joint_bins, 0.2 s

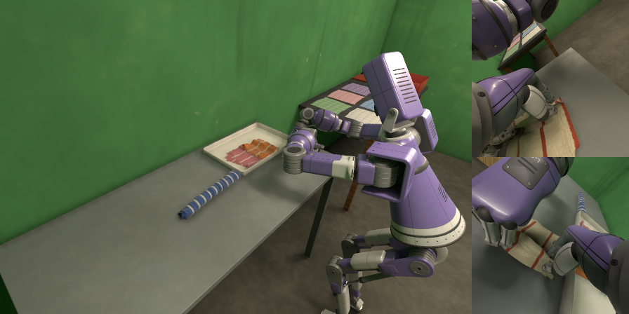R joints 86 31 -47 78 86 -84 -57, 558 -112 858, 1 -1 -100, 0 100 -1, 4, tips 17 32 124, 22 52 125, 9 51 126, -13 48 122. L joints 109 19 -92 98 86 -49 -13, 439 -116 855, 1 0 -100, 0 100 0, 0, tips 15 -33 124, 21 -47 125, 2 -47 124, -13 -47 122. Torso joints 375. Base. Camera -25 1142 1702, 52 -65 -56, -76 -65 5

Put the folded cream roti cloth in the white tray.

128 128 128 128 128 128 128 0 128 129 128 128 127 128 128 128 128 128 128 128 129 128 129 129 129 127 128 0 128 128 128 128 128 128 128 128 128 128 128 128 128 128 128 128
